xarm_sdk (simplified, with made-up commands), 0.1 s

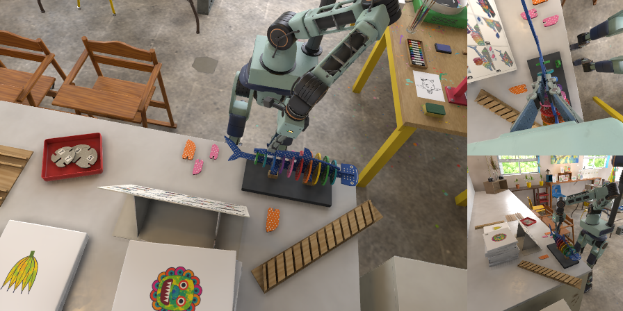R 469 13 210, -1 -17 -98, -100 2 1, 5. Base. Camera 1120 -94 1100, -55 -1 -83, -15 98 9
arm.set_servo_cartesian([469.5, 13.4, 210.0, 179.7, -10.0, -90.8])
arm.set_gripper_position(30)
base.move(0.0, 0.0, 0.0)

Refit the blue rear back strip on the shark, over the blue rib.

arm.set_servo_cartesian([469.5, 13.4, 205.0, 179.7, -10.0, -90.8])
arm.set_gripper_position(0)
base.move(0.0, -0.2, 0.0)
